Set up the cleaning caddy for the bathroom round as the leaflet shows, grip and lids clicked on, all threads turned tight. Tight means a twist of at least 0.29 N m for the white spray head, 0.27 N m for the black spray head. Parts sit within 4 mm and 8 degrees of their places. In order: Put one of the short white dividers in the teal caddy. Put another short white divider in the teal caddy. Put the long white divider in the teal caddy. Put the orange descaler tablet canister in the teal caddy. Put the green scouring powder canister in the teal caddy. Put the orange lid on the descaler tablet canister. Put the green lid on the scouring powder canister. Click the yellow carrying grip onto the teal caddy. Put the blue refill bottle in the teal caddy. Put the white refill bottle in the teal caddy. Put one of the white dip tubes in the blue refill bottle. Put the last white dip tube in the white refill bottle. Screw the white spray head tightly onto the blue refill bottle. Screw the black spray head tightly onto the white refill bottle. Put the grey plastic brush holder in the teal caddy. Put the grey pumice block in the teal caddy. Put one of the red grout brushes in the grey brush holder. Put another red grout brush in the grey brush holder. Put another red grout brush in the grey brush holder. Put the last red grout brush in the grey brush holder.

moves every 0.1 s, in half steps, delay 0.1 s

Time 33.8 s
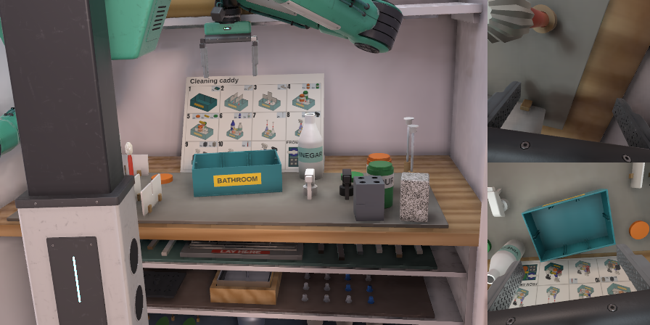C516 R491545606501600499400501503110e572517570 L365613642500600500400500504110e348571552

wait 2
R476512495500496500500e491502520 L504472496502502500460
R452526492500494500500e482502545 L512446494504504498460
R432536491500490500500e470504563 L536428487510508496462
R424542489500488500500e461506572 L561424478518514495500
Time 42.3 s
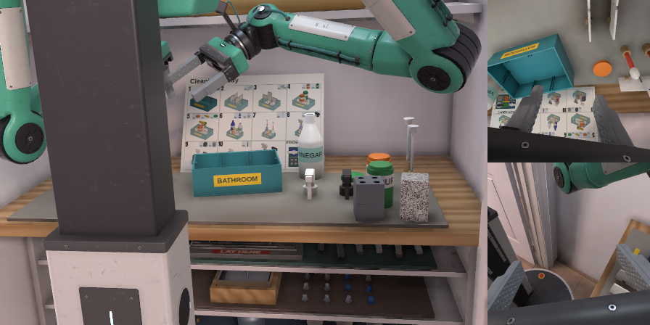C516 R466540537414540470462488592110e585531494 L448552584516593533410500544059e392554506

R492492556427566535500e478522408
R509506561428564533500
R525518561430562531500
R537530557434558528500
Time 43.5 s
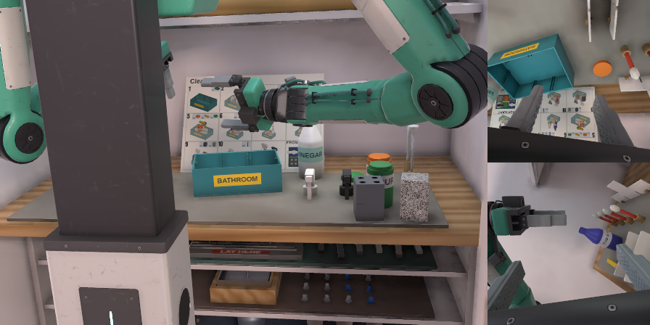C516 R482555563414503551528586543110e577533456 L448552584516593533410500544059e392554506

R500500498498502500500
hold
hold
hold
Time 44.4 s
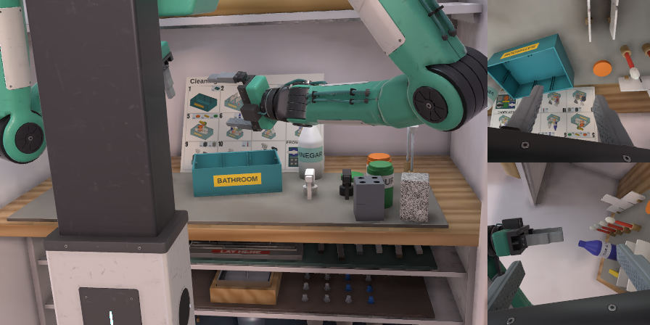C516 R486551571421499562525591533110e574535456 L448552584516593533410500544059e392554506

R591440605469558549500
R613442604463564560500
R630454594458566571500
R637472576455564580500e442530505
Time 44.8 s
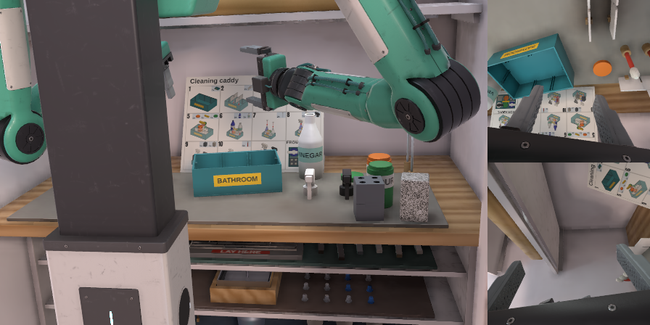C516 R506539593455494589495600505110e566540457 L448552584516593533410500544059e392554506

R632492555452560584500e436530506
R618512533449556589500e432530506
R593524512451548588500e435528510
R568532496453540588500e437524510
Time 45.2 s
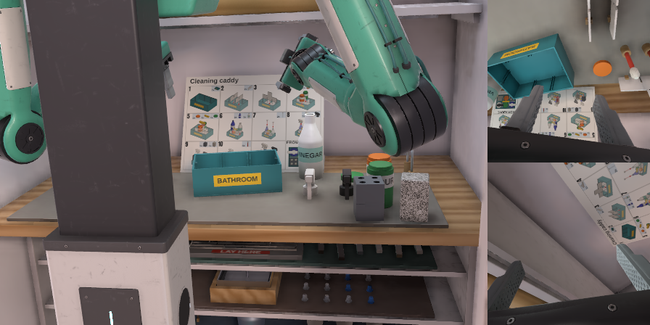C516 R532539604492513599437576485110e555545459 L448552584516593533410500544059e392554506

R542532482458532581500e441520509
R520528475463524572500e447518510
R504522473469516561500e455516511
R494516477475510548500e465512509
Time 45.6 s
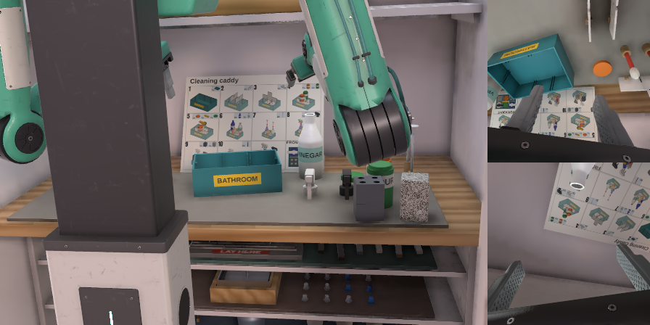C516 R540545601496540592404525485110e544549460 L448553584516593533410500544059e392554506

R491510481481506535500e475506508
R492504487489504522500e485504506 L500498498
Re492502503
R497500496498500502500
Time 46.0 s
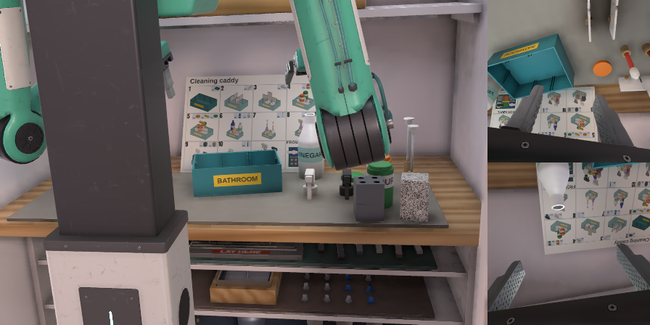C516 R539547598489548587401500488110e540550461 L448552584516593533410500544059e392554506

hold
R500498498
R500498498500500500470 L498500498500500500469
R515512494492506499500 L493520495494494501500
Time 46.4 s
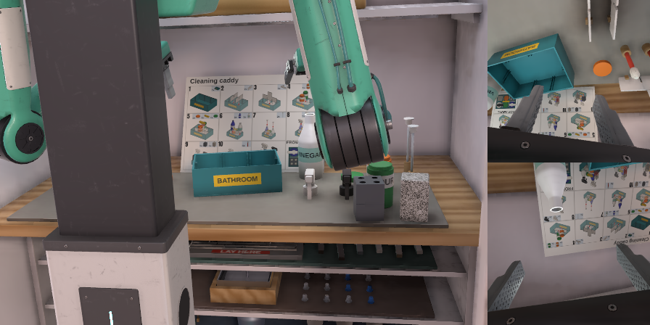C516 R539547598489549587401500488110e541550461 L448552584516593533410500544059e392554506

R537534488482512501500 L486550490484486502500
R560558481470520505500 L479584485475478506500
R577576476460528506500 L475608482469472507500
R589586472457538507500 L475612480469470509500
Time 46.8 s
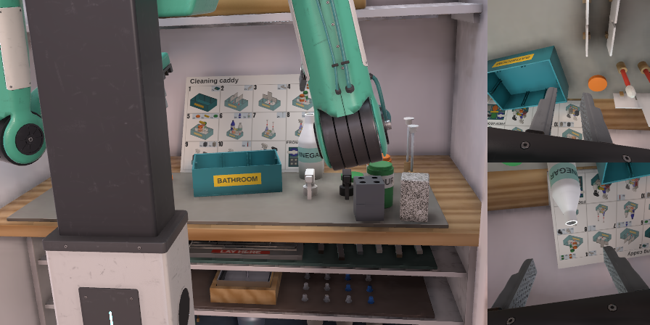C516 R550559595498565576400496501080e540551464 L444568581509598520405503531028e394554501

R594590469455544507500 L475608482471470510500
R588584468457544507500 L479586485475474510500
R583576471462542504500 L484566486481480507500
R567560476470534503500 L488538490488488504500
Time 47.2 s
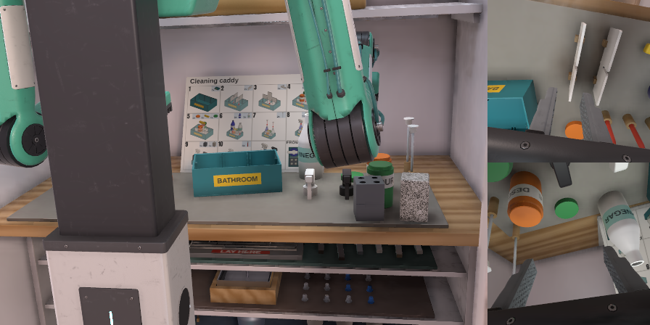C516 R567575590512583554404495528080e539552472 L440586579502600504401501513028e398554498

R552546480476528502500
R528526488486518500500 L498500498
R511508494
hold
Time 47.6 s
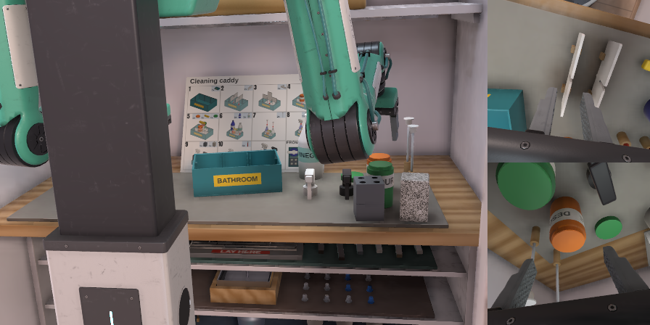C516 R576584587519590539410499544080e539553477 L439590578501600500400501510028e399554497

hold
R498498498
hold
L498508498500502500500
L496534499500506500500
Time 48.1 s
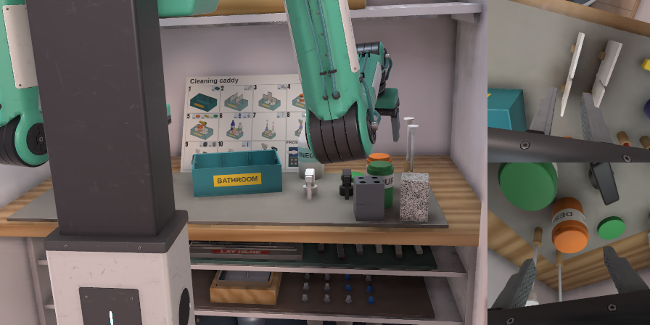C516 R576584587519590539410500544080e539553477 L439590578501600500401500510028e398554498

L492560501500508500500
L492572501502506500500
L494568499502504500500
L498552498
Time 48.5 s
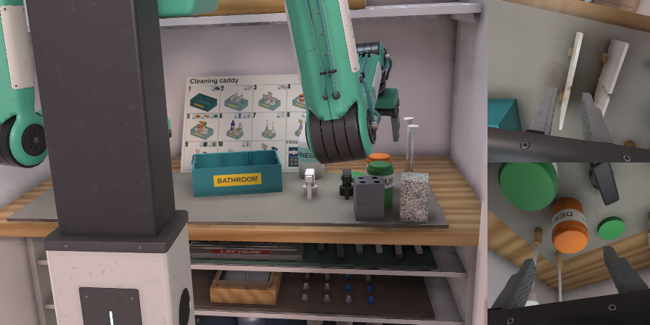C516 R576584587519590539410500544080e539553477 L438602578500600500401500514028e396554496

L500534498
L500518498500500500500
hold
L500498500
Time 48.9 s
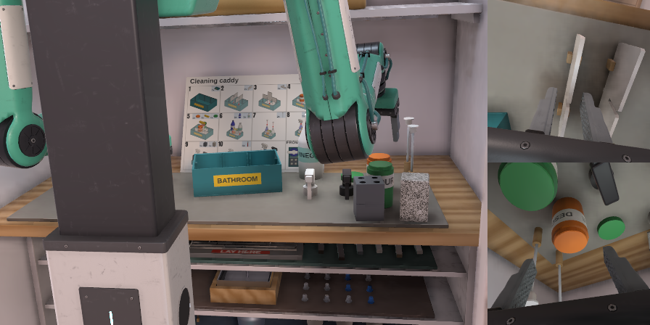C516 R576584587519590539410500544080e539553477 L438609578500600500401500515028e396554496

hold
hold
L498498498500500500472
hold
hold
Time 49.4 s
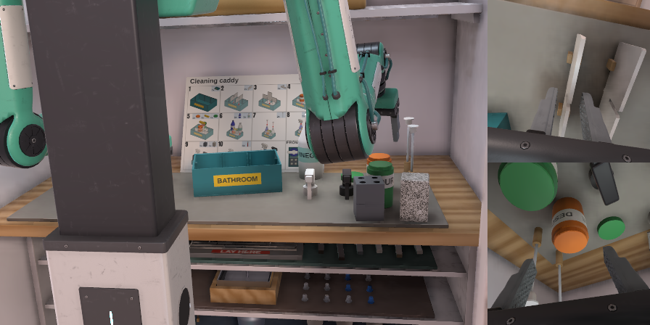C516 R576584587519590539410500544080e539553477 L438609578500600500401500515005e396554496

hold
hold
L500478498
L500448500
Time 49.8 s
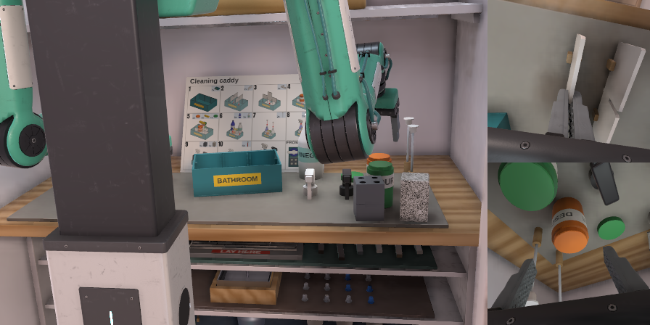C516 R576584587519590539410500544080e539553477 L438607578500600500401500515003e396554496

L509422507
L521414519500496500500
L542428538500492500500
L563448557500490500500
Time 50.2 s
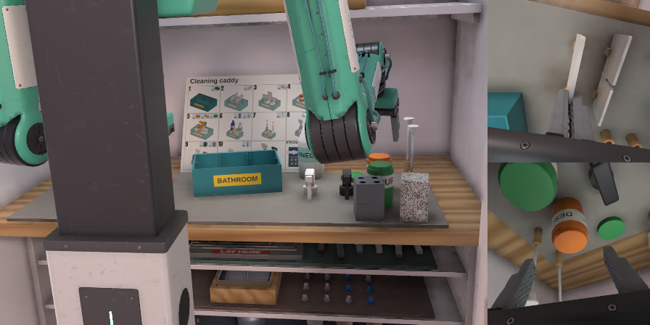C516 R576584587519590539410500544080e539553477 L444591584500600501401500511003e401554502

L577466567500490500500
L581474569500490500500
L585482566502488500500e565478581
L587490564502488500500e548474588
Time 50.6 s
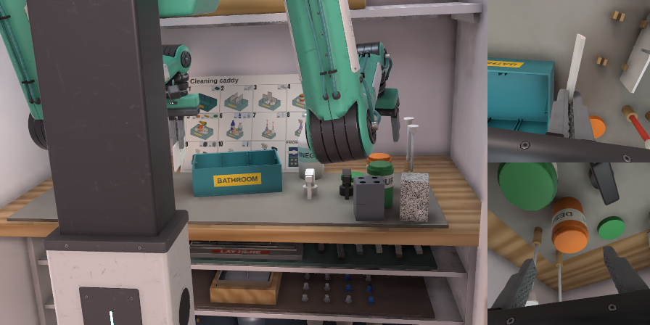C516 R576584587519590539410500544080e539553477 L460587597500600500400500504003e416551519

L584496562502490500500e529472595
L580498559502490500500e517466599
L564502547502490498500e516468578
L548506535e515472556
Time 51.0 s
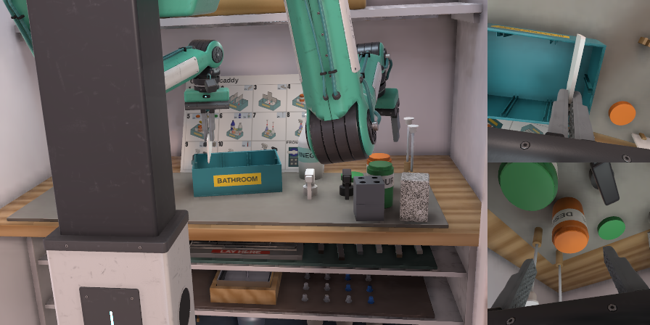C516 R576584587519590539410500544080e539553477 L476587610499600501400499496003e421545537

L527508518500496498500e509484535
L509502507
hold
hold
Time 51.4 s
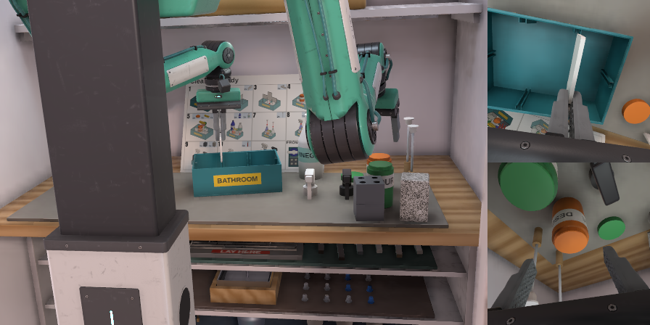C516 R576584587519590539410500544080e539553477 L480588613500600500400500495003e422543541

hold
L498500498
L500502498
L499508496
L499516496500500498500
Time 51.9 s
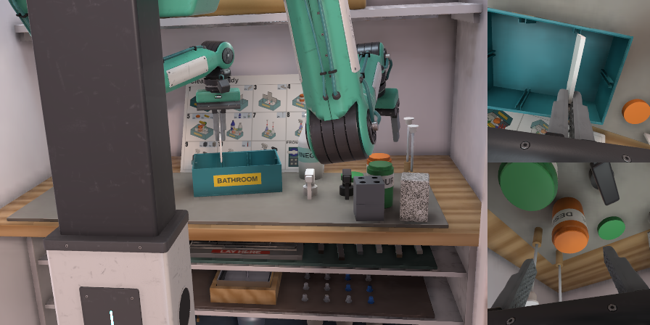C516 R576584587519590539410500544080e539553477 L480589612500600500400500495003e422543541

L499532496
L498546498
L498558498
L498560498
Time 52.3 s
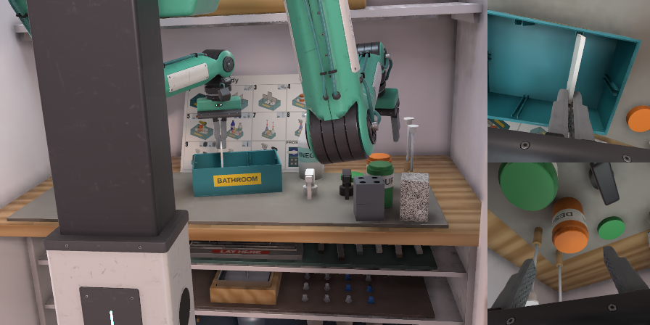C516 R576584587519590539410500544080e539553477 L480597612500600500400500495003e422543540

L498550498
L498538498
L498528498e497496509
L498520498e494496513
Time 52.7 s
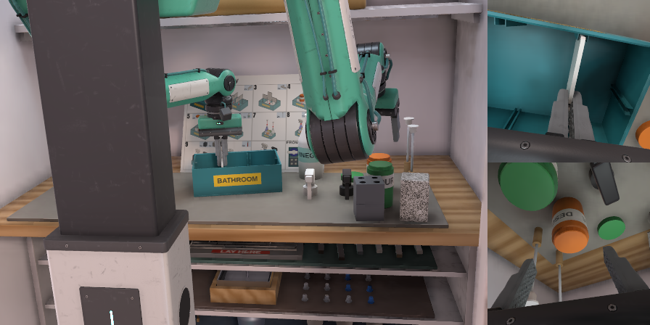C516 R576584587519590539410500544080e539553477 L480607612501600500400501495003e422543541

hold
hold
hold
L498500498500500500525
